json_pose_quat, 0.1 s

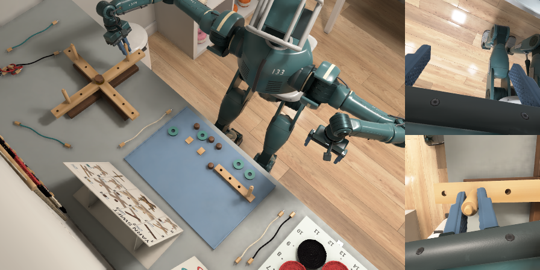R 265 -568 945, 2 34 -94, 100 -2 1, 15. L 248 343 1030, -1 0 -100, 0 -100 0, 110. Base. Camera 1019 303 2370, -38 -23 -89, -57 82 3
{"right": {"position": [0.265, -0.568, 0.945], "rotation": [0.119, -0.702, -0.690, -0.128], "gripper": 0.015}, "left": {"position": [0.248, 0.343, 1.030], "rotation": [0.002, 1.000, 0.000, -0.005], "gripper": 0.110}, "base": [0.000, 0.000, 0.000]}

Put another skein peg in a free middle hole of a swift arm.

{"right": {"position": [0.265, -0.567, 0.935], "gripper": 0.008}}
